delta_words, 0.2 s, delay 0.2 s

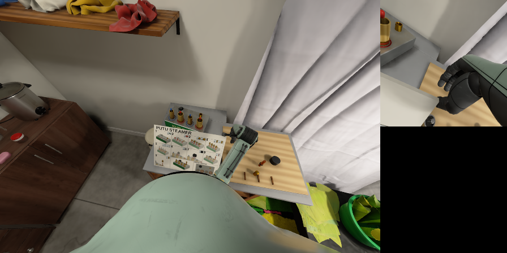R 291 720 442, 0 100 0, 32 0 95, 24, tips 19 34 148, 31 78 150, 8 78 150, -13 48 79. Base. Camera 1648, 2 80 60, 100 -2 0

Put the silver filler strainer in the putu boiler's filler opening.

R right 21 down 58 near 45 ccw 2 close 1t500500500i500500500m500500500r500500500 B500500500
